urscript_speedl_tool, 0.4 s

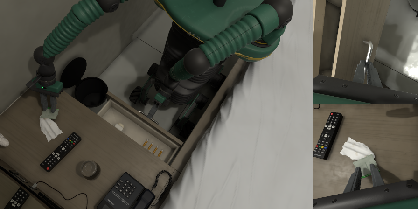R -341 1022 386, -10 89 -45, -97 1 23, 26. L 108 1153 411, -41 68 -61, 37 73 57, 10. Base. Camera 1192, 12 92 38, 99 -13 0

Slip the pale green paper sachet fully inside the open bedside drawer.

speedl(in_tool([-0.005, -0.001, 0.013, 0.00, 0.00, 0.00]), a=5) # right
rq_move(195) # right
speedl(in_tool([0.000, 0.025, -0.027, -0.02, 0.01, 0.01]), a=5) # left
rq_move(255) # left
set_base([0.000, 0.000, 0.000])
